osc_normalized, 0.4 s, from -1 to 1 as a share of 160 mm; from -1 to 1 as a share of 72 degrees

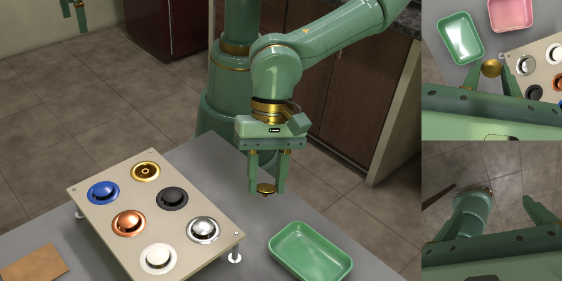R 364 -304 962, 0 0 -100, 0 -100 0, 110. L 352 495 954, 24 30 -92, 87 -49 7, 37. Base. Camera 731 846 1481, -46 -61 -64, -81 59 1

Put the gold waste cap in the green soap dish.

[0.000, 0.000, 0.000, 0.000, 0.000, 0.000, -1.00, -0.218, 0.436, -0.176, 0.106, -0.029, -0.088, 0.42, 0.000, 0.000, 0.000]
